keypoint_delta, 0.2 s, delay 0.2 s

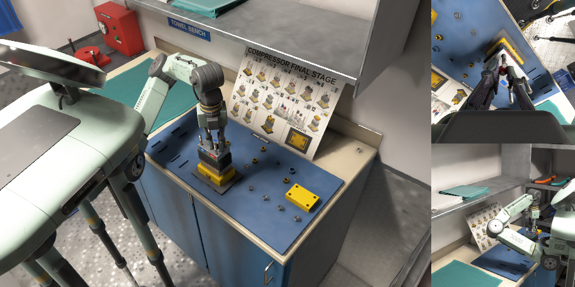R -62 731 742, 0 100 0, -100 0 -8, 16. Base. Camera 912, -6 70 71, 100 9 0

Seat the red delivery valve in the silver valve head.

R500500500515500502485500499
